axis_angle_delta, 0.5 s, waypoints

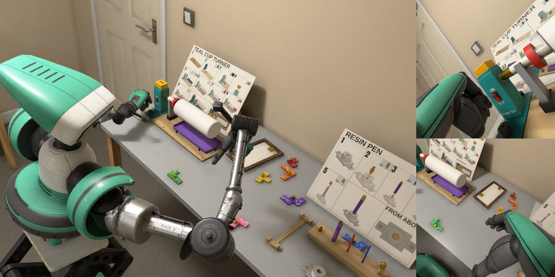R 463 -230 270, -29 31 -91, 95 23 -23, 96, tips 15 -9 124, 21 103 125, 4 102 126, -12 103 122, -28 102 104. L 620 416 88, 69 32 -65, -59 -27 -76, 0, tips 21 -44 80, 17 -48 125, 6 -44 74, -10 -40 66, -22 -38 60. Base. Camera -251 -870 1068, 56 56 -61, 74 -67 6

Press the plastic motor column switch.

right position: -6.2 -6.1 4.1; rotation: -0.43 -0.59 0.69 31.3; gripper: 9.6; thumb: 0.0 0.1 0.0; index: 0.0 0.0 0.0; middle: 0.0 0.0 0.0; little: 0.0 0.0 0.0
left position: 0.0 0.0 0.0; rotation: -0.67 0.73 0.15 0.1; thumb: 0.1 -0.1 0.0; index: 0.0 0.0 0.0; middle: 0.0 0.0 0.0; ring: 0.0 0.0 0.1; little: 0.0 0.0 0.0
base: 0.0 0.0 0.0
